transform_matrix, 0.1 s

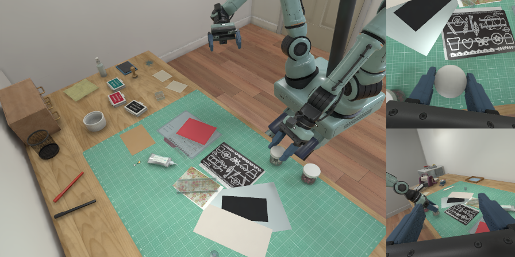R 309 -156 1047, 42 90 -7, 91 -42 0, 94. L 327 225 822, 57 -1 -82, -3 -100 0, 51. Camera 774 612 1538, -24 -65 -72, -89 44 -9
right matrix: 0.033 0.906 0.421 0.309 0.062 -0.423 0.904 -0.156 0.998 -0.004 -0.070 1.047; gripper: 0.094
left matrix: 0.821 -0.026 0.570 0.327 -0.022 -1.000 -0.015 0.225 0.570 0.000 -0.821 0.822; gripper: 0.051

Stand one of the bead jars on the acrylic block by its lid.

right matrix: 0.033 0.906 0.421 0.309 0.062 -0.423 0.904 -0.156 0.998 -0.004 -0.070 1.046
left matrix: 0.821 -0.034 0.569 0.380 -0.028 -0.999 -0.020 0.215 0.570 0.000 -0.822 0.848; gripper: 0.043
